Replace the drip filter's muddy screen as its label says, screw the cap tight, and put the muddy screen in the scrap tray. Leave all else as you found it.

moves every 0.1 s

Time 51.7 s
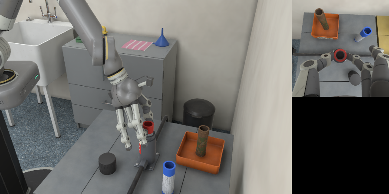C532 R502635424547587483466500406030t500472675i530595676m500525677r470595676e410510480

R500507500
hold
hold
Rt500516494m500478492
Rt500507501i500499501m500484497r500499501
Rt500481508i500498501m500507504r500497501
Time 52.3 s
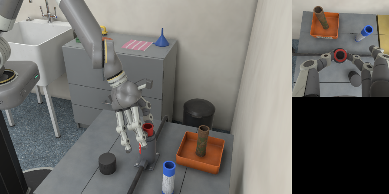C532 R502637424547587482466500406031t500472675i530595676m500526678r470595676e411510479

Rt500453506i500496502m500546506r500496502
Rt500445501m500559502
Rt500451494m500544499r500498501
Rt500473493m500525494
Rt500486495m500514495
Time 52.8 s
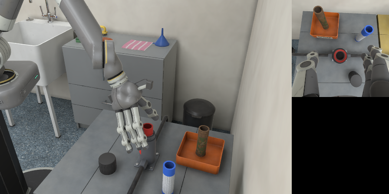C532 R502637424547587483466500406143t500414679i530591678m500580682r470591678e411511479

Rt500492496
Rt500495498
Rt500498499
hold
Rt500503500i500497500m500497500r500497500
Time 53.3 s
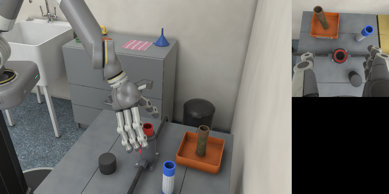C532 R502637424547587483466500406152t500407676i530591678m500590678r470591678e411511479

R499495500t500511500i500488500m500489500r500489500
R498489500t500512500i500488500m500488500r500488500
R495480501498495502500t500511500i500489500m500489500r500489500
R491472500495489505500t500508500i500489500m500489500r500489500
R485470497492482509500t500507500i500489500m500489500r500489500
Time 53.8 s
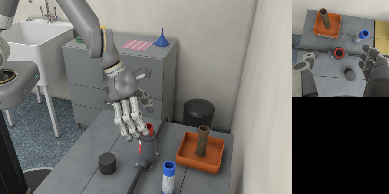C532 R499627424545588483477493403127t500422676i530573678m500572678r470573678e406508482

R480473494490475513500t500506500i500489500m500489500r500489500
R474481490489470515500t500507500i500489500m500489500r500489500
R470490488490468515500t500507500i500489500m500489500r500489500
R469501488492467515500t500508500i500489500m500489500r500489500
R471511488493467514500t500509499i500489500m500489500r500489500
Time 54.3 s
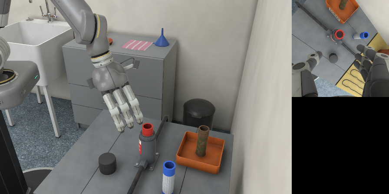C532 R484622419529595488539477411100t500432677i530556678m500556678r470556678e397503479

R475520489494467514500t500510499i500490500m500490500r500490500
R478526491495467513500t500510500i500495500m500495500r500495500
R482530493497466512500t500510500i500496500m500497500r500496500
R485532494498466512500t500511500
R487534494499466511500t500500499m500498500e525515486
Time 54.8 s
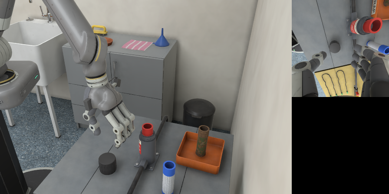C532 R473637415512599494589487456079t500446676i530548678m500548678r470548678e404507471

R489535496501466510500t500505499i500495499m500495499r500495499
R492531497502469509500t500504500i500499500m500499500r500499500
R494526497502474507500t500509500i500497500m500497500r500497500
R496517498502483504500t500503500i500502500m500502500r500502500
R498507499501493501500t500501500
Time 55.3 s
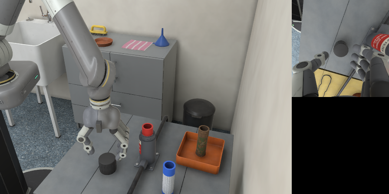C532 R469651414500600500600500501072t500451676i530546678m500546678r470546678e415515462

R499502500500498500500
hold
hold
hold
R499503500
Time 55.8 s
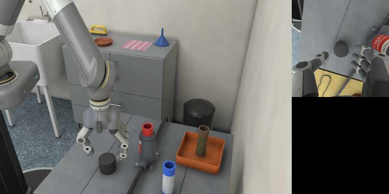C532 R469652414500600500600500502073t500451676i530548678m500547678r470548678e415515462

R499509501
R499517501
R499522500
R500523500
R500520501
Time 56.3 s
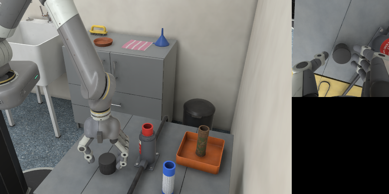C532 R468662414500600500600500502073t500451676i530548678m500547678r470548678e420519459

R500512500
R500504500
hold
hold
R500500500t500508500i500492500m500492500r500492500
Rt500512500i500488500m500488500r500488500
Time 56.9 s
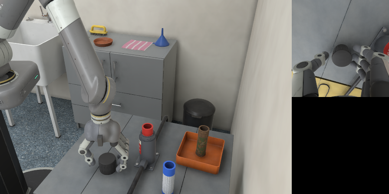C532 R468664414500600500600500502067t500454676i530544678m500544678r470544678e421521458

Rt500512500i500488500m500488500r500488500
Rt500512500i500489500m500489500r500489500
Rt500506499i500497500m500497500r500497500
Rt500516496i500494499m500491498r500494499
Rt500526491i500490497m500485496r500490497
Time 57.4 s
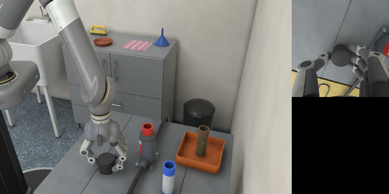C532 R468664414500600500600500502052t500464675i530532677m500539679r470532677e421520458

Rt500526491i500489497m500482495r500489497
R500498500t500527491i500488497m500473494r500488497
R500493500500499500500t500525492i500488497m500470493r500491498
R500485500500495500500
R501476501500488499500r500493498
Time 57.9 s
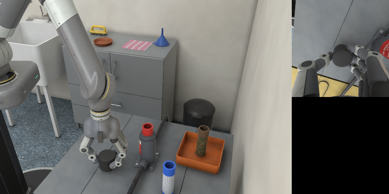C532 R468659414500600500600500508050t500467675i530527676m500541678r470525676e419519459

R504471501500479499500r500494499
R506468501501471499500t500525492i500491498m500472494r500495499
R509467502501466499500
R512468503501465499500t500524493m500473494
R514470504501465499500t500523493r500496499
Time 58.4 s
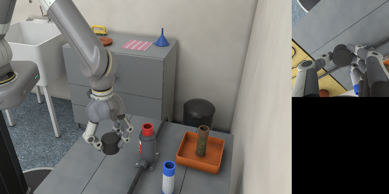C532 R473642415503600502578497562050t500467675i530527677m500541679r470525676e408511458

R516470503501464499500t500522494i500492498
R517470504501465500500t500521494m500474494
R519472505501465500500t500520494i500493498r500497499
R521474506500465500500i500494498m500475494
R523475506500465500500t500519494r500498499e506503499
